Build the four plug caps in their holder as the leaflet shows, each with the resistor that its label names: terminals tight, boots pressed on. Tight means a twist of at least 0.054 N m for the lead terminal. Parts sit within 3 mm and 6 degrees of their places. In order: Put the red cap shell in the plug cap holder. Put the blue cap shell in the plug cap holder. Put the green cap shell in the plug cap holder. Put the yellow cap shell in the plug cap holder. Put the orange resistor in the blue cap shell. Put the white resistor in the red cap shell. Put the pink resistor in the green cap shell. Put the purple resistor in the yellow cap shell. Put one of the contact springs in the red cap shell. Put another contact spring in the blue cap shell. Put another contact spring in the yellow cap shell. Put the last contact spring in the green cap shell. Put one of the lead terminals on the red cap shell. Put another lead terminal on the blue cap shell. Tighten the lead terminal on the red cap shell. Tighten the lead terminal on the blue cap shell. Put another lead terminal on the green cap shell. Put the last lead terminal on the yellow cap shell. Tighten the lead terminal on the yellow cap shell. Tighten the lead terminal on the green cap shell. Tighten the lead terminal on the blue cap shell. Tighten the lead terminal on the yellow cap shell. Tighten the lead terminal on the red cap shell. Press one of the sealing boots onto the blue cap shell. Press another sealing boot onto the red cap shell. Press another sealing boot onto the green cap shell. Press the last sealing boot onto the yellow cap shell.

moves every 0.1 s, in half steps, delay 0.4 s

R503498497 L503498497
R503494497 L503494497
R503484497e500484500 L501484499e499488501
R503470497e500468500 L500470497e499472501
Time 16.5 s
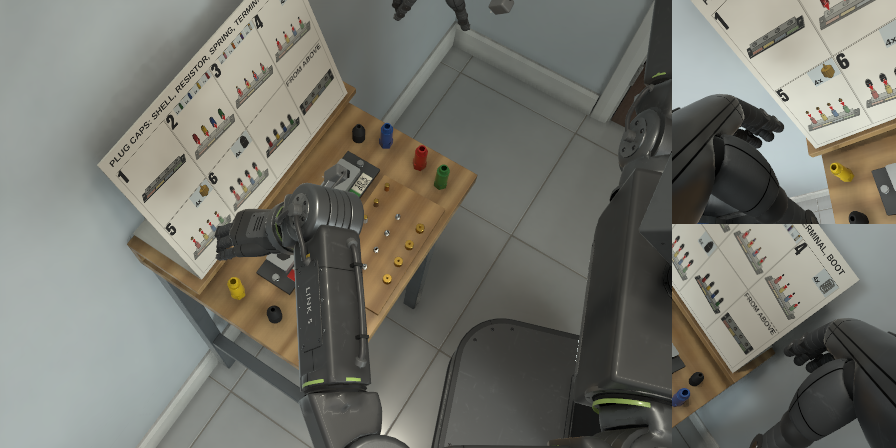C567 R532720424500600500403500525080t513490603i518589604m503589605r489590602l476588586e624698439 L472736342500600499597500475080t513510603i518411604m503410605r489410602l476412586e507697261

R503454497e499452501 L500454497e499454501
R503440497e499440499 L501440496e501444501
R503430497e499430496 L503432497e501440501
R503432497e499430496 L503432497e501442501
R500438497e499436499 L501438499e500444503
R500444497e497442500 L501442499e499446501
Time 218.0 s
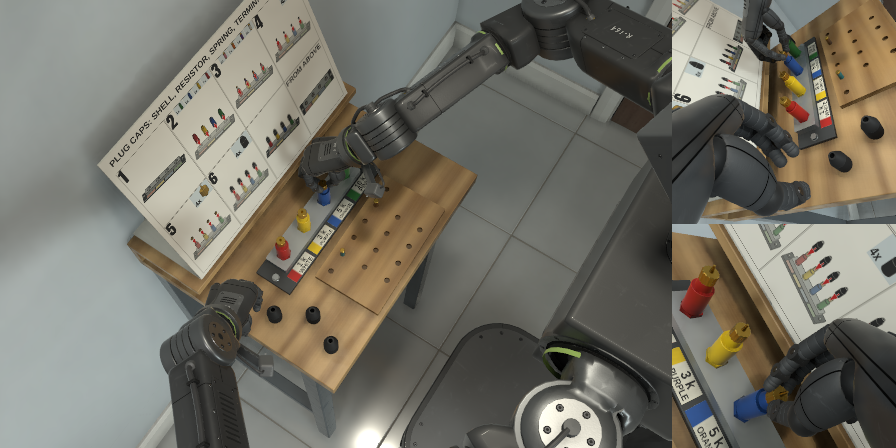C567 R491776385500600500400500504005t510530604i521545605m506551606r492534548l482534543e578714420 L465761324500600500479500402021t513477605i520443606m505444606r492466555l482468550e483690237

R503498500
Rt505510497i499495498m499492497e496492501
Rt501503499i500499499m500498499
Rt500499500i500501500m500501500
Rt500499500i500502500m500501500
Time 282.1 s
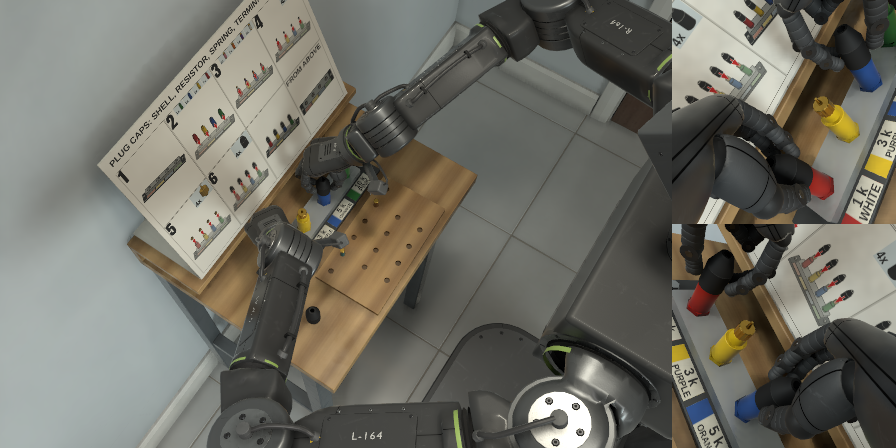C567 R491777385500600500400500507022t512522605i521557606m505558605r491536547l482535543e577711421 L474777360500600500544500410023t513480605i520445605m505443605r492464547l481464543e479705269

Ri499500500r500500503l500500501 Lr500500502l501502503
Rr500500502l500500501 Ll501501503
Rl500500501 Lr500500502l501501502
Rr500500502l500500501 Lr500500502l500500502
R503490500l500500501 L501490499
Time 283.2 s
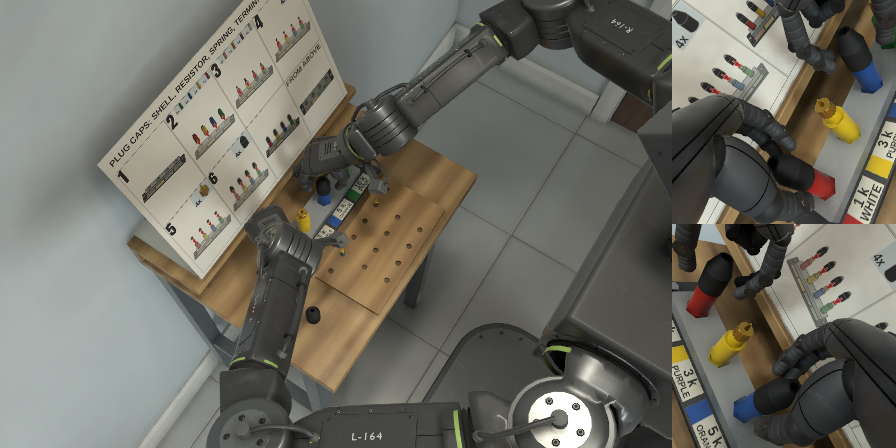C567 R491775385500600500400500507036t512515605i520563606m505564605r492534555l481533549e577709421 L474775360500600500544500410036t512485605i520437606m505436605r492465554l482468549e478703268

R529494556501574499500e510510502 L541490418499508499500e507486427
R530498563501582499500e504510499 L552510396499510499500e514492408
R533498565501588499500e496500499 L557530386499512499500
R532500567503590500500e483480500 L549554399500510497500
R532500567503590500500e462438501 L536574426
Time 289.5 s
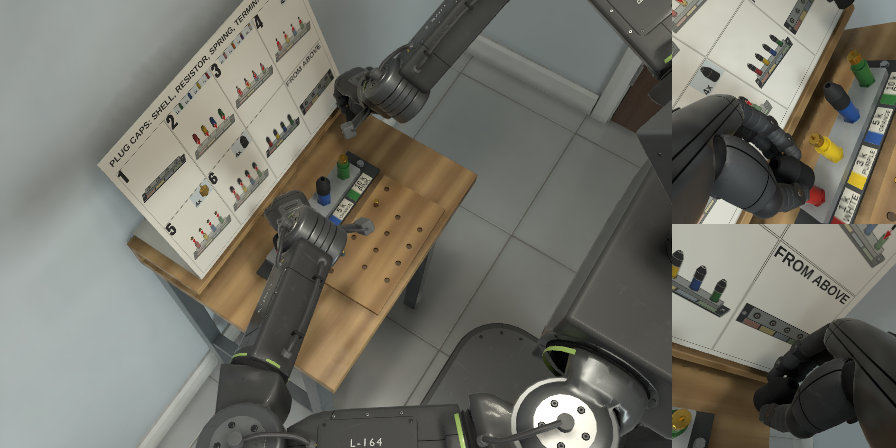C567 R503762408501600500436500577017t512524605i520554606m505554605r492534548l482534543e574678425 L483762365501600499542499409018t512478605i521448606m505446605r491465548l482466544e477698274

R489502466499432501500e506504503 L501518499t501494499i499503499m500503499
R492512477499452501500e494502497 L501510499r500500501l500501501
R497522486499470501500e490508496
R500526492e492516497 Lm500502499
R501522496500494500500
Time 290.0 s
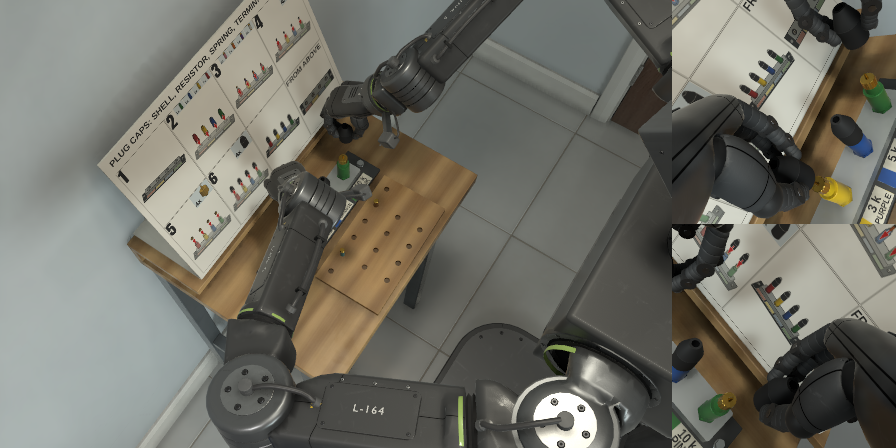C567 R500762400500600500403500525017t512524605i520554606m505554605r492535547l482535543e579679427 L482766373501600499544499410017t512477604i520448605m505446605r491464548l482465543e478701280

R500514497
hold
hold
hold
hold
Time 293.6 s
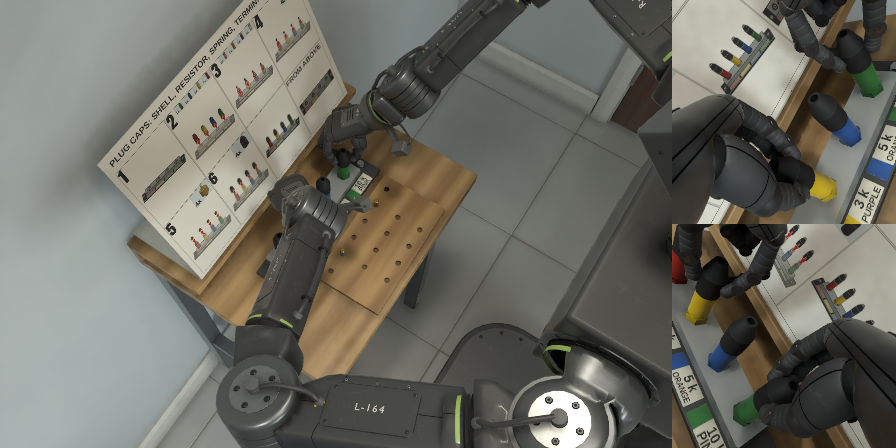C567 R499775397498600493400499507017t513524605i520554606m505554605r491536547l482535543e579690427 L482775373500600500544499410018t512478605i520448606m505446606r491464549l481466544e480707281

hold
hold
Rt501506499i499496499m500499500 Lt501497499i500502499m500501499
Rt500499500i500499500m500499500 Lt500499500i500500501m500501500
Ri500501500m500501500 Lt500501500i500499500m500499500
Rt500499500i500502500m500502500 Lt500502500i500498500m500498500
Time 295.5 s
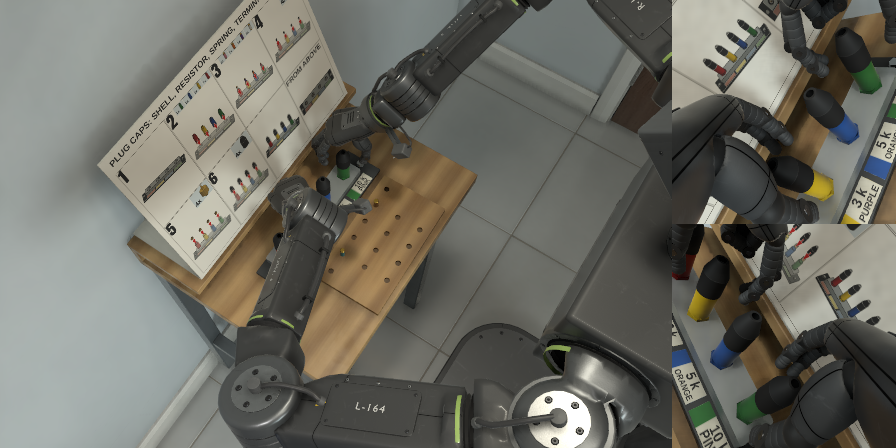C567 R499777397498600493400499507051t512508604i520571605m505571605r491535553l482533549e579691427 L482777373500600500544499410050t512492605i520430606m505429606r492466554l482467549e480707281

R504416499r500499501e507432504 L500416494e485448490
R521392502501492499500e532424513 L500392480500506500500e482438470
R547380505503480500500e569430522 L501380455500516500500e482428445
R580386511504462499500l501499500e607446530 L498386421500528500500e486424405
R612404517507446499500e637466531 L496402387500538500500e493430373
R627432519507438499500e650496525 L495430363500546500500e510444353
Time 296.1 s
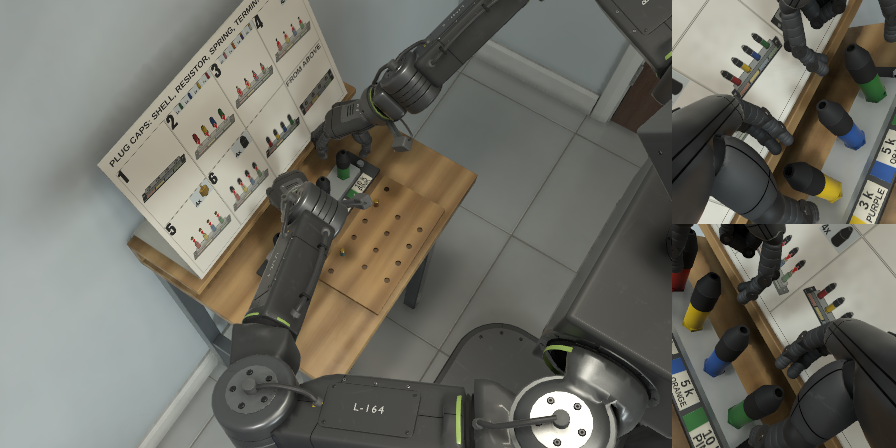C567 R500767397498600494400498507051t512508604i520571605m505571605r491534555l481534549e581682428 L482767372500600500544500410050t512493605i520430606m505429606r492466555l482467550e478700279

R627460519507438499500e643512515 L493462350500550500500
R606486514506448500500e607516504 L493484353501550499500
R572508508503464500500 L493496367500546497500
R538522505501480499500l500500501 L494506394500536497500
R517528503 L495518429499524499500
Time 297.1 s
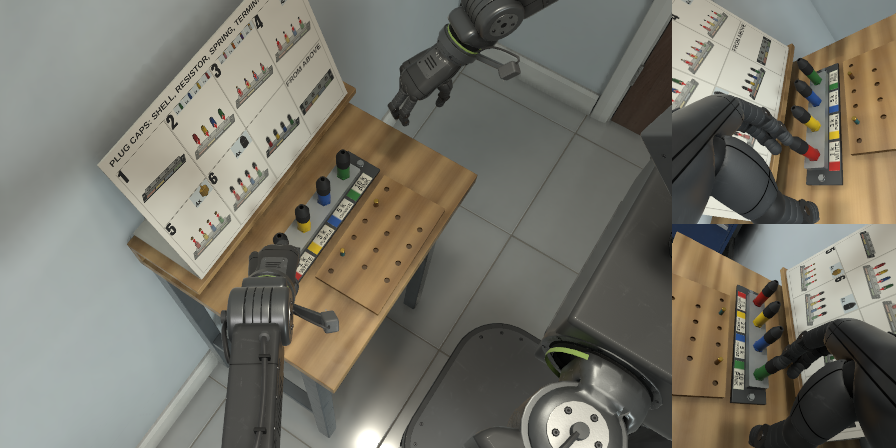C567 R530749403499600500410500457051t512508604i520571605m505571605r491533556l482533550e617679434 L480748329500600501495501400050t512492605i520429606m505429606r492466555l482467550e485686234

hold
hold
hold
R501500499
L501498499
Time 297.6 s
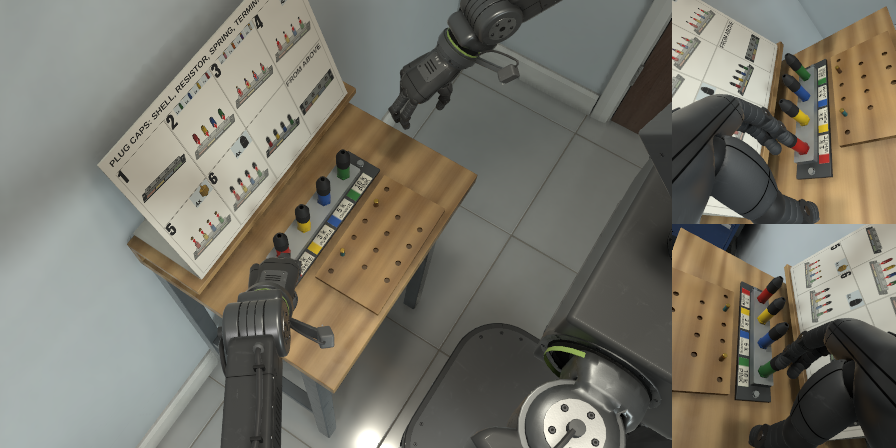C567 R531751403500600500410500457051t512508604i520571605m505571605r491533556l482533550e617679434 L480751328500600500493500400050t512492605i520429606m505429606r492466555l482467550e485687234

hold
hold
hold
hold
hold
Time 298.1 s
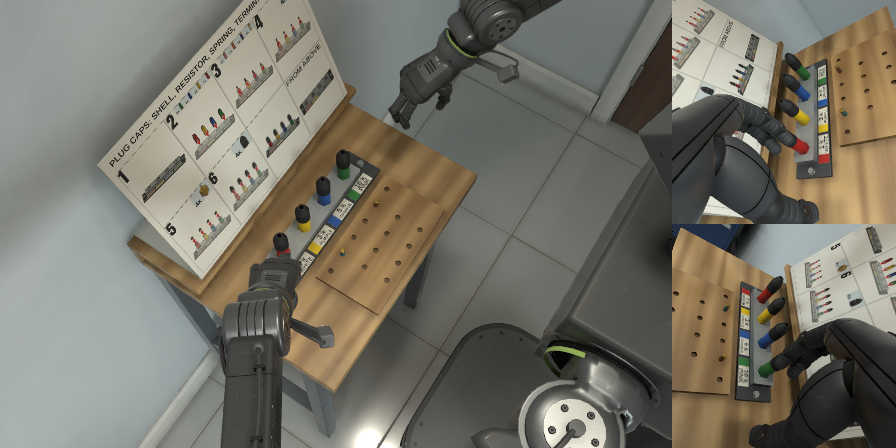C567 R531751403500600500410500457051t512508604i520571605m505571605r491533556l482533550e617679434 L480751328500600500493500400050t512492605i520429606m505429606r492466555l482467550e485687234

hold
hold
hold
hold
hold
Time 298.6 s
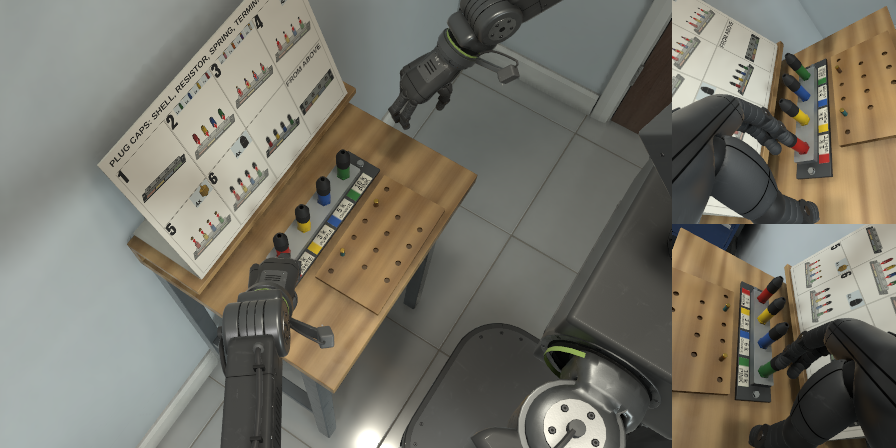C567 R531751403500600500410500457051t512508604i520571605m505571605r491533556l482533550e617679434 L480751328500600500493500400050t512492605i520429606m505429606r492466555l482467550e485687234

done
